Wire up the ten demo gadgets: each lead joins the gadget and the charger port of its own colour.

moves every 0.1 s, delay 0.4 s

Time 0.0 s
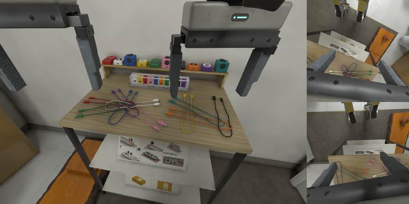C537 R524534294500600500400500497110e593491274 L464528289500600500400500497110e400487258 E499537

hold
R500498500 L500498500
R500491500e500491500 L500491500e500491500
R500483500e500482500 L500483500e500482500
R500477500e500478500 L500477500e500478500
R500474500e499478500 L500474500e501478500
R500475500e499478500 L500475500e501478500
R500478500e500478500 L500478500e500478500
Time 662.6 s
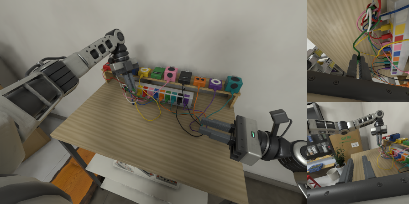C542 R531575304409500541541500591024e596591212 L476593369527591467577500564007e436549319 E525542

R469516535500510500500 L504502496
R470517536500512500500 L504503495
R470517536499513499500 L503503495
R470516536499513499500 L503502496e496499499
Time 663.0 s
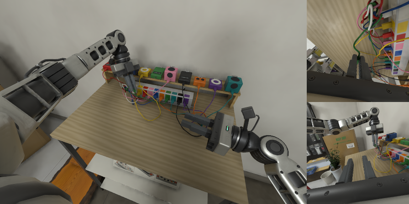C542 R520581316413499550550500587024e587595221 L478594367527591467577500564007e435550319 E525542

R471515537500513500500 L503501497
R471515537500513500500 L502501498
R472514536500512500500 L501501498
R475512533500509500500 L501500499
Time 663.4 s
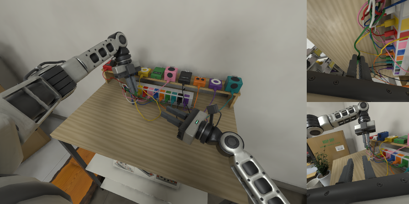C542 R507588332423500564564500577024e575597230 L479596365527591467577500564007e433551318 E525542

R478510529500506500500
R484508522
R489506514
R495503507
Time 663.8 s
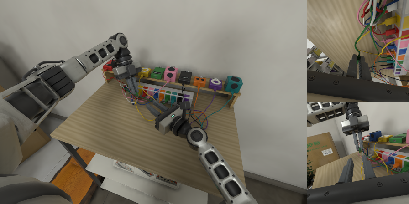C542 R494594347434500575575500566024e558597238 L480596364527591467577500564007e433551318 E525542

hold
hold
hold
Re509499503
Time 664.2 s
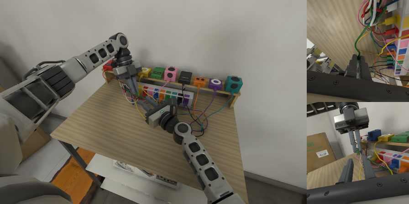C542 R489596353436500577577500564024e549594243 L480596364527591467577500564007e433551318 E525542

Re516496506
Re517495507
Re515494507
hold
Re511495505
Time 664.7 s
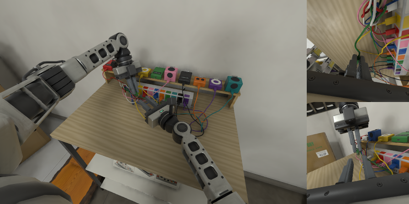C542 R489596353436500577577500564024e552593245 L480596364527591467577500564007e433551318 E525542

hold
R499500503
R493499508e493494508
R488499514e483491512
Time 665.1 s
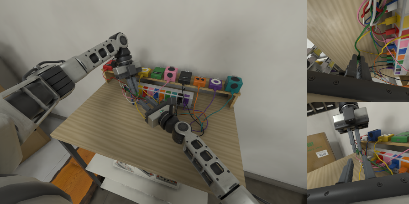C542 R489596353436500577577500564024e557591247 L480596364527591467577500564007e433551318 E525542

R485500520e471488513
R485500518e470488512
R489500512e479490509
R495500506e489494504
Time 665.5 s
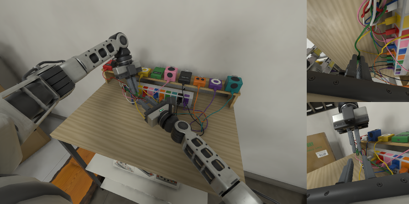C542 R487595356436500577577500564024e554588251 L480596364527591467577500564007e433551318 E525542

hold
hold
hold
R500500501499500500476
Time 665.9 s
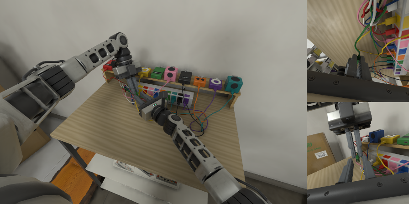C542 R482596362436499577577500564024e545584254 L480596364527591467577500564007e433551318 E525542

hold
hold
hold
hold
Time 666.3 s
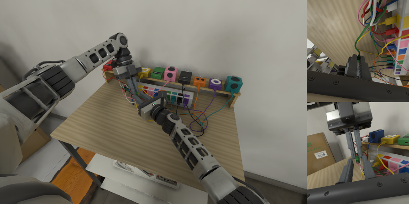C542 R482596362436500577577500564023e545584255 L480596364527591467577500564007e433551318 E525542

hold
L500500500500500500522
hold
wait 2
L499501500499500499500
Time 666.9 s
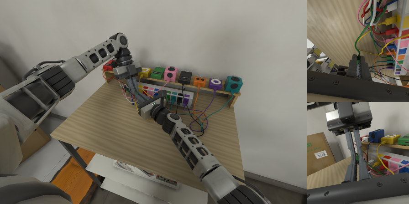C542 R482596362436500577577501564007e545584255 L480596364527591467577500564011e433551318 E525542

L499502500497500497500
R500500500493500509500 L499502501497500497500
R500500500480500525500 L500501501498500498500
R500500499470500536500
R500500500467500540500
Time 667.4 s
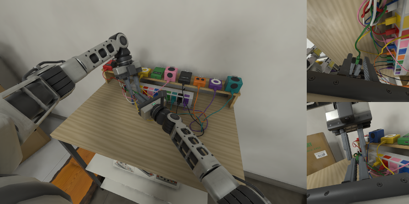C542 R482596363436500577577501564007e545584255 L480596364528590466577500564029e434552318 E525542

R501500500467501540500
R500500500467500540500
R500500500467500541500
R500500500466500541500e502499501
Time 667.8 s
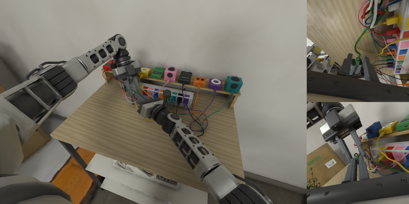C542 R482596362436500577567549556007e547583256 L480597365530588464577500564029e434552318 E525542

R500500500474500531500
R500500500487500515500
hold
R500500500500500501500
